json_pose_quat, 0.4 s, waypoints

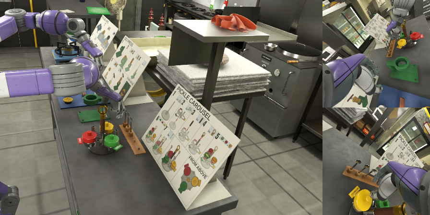R 546 -101 121, -3 -19 -98, 95 -32 4, 26, tips 15 26 125, 24 67 125, 6 67 125, -10 40 66. L 538 222 202, 0 -1 -100, -66 75 -1, 33, tips 15 -23 124, 24 -70 125, 6 -70 125, -10 -40 66. Base. Camera 250 -1068 748, 41 77 -49, 90 -42 11
{"right": {"position": [0.546, -0.101, 0.121], "rotation": [0.071, 0.809, 0.579, -0.067], "gripper": 0.026, "thumb": [0.015, 0.026, 0.125], "index": [0.024, 0.067, 0.125], "middle": [0.006, 0.067, 0.125], "ring": [-0.010, 0.040, 0.066]}, "left": {"position": [0.538, 0.222, 0.202], "rotation": [0.001, -0.353, 0.936, -0.003], "gripper": 0.033, "thumb": [0.015, -0.023, 0.124], "index": [0.024, -0.070, 0.125], "middle": [0.006, -0.070, 0.125], "ring": [-0.010, -0.040, 0.066]}, "base": [0.000, 0.000, 0.000]}

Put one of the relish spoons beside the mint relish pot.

{"right": {"position": [0.620, -0.112, 0.145], "rotation": [0.012, 0.720, 0.694, 0.003], "ring": [-0.010, 0.041, 0.065]}, "left": {"thumb": [0.015, -0.022, 0.124], "index": [0.024, -0.071, 0.125]}}
